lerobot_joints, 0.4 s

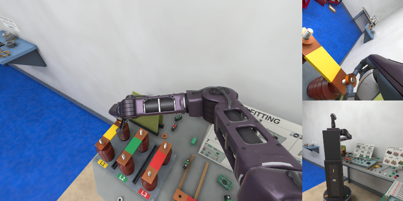R joints 71 19 -98 93 36 -51 40, 518 68 163, 17 -12 -98, 65 76 2, 12, tips 14 22 90, 14 56 92, 5 37 53, -8 36 47, -18 35 43. Torso joints 818. Base. Head -9 49. Camera 129 -13 716, 65 -10 -75, -15 -99 0
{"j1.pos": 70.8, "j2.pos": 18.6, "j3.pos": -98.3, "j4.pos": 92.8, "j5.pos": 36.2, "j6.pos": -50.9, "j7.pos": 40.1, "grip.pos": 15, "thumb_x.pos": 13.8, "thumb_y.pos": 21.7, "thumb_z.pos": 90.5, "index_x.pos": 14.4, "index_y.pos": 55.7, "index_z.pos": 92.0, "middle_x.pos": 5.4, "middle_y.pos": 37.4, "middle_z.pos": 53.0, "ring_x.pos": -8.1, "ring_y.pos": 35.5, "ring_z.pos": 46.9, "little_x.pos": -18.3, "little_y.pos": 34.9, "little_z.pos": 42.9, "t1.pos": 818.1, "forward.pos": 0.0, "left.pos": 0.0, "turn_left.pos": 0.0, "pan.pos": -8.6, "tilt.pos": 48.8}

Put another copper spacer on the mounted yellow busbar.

{"j1.pos": 70.0, "j2.pos": 18.0, "j3.pos": -100.2, "j4.pos": 90.8, "j5.pos": 34.6, "j6.pos": -48.7, "j7.pos": 41.4, "grip.pos": 0, "thumb_x.pos": 13.2, "thumb_y.pos": 26.2, "thumb_z.pos": 88.9, "index_x.pos": 15.8, "index_y.pos": 47.2, "index_z.pos": 88.3, "middle_x.pos": 5.4, "middle_y.pos": 37.5, "middle_z.pos": 52.9, "ring_x.pos": -9.1, "ring_y.pos": 36.5, "ring_z.pos": 46.9, "little_x.pos": -17.8, "little_y.pos": 34.1, "little_z.pos": 43.6, "t1.pos": 817.2, "forward.pos": -0.2, "left.pos": -0.1, "turn_left.pos": 0.0, "pan.pos": -8.6, "tilt.pos": 48.8}
